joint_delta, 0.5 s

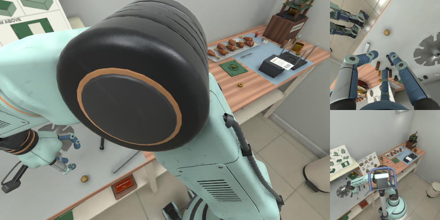R joints -48 21 92 -14 66 42, 343 339 159, 2 -14 -99, 98 21 -1, 44, tips 0 -27 147, 13 14 156, -39 22 147. Torso joints 248. Base. Head -32 52. Camera 38 170 629, 52 -33 -79, -53 -85 0

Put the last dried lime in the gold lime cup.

R501498488490506502501t500500500i499500500m500500500 T449 B500500500
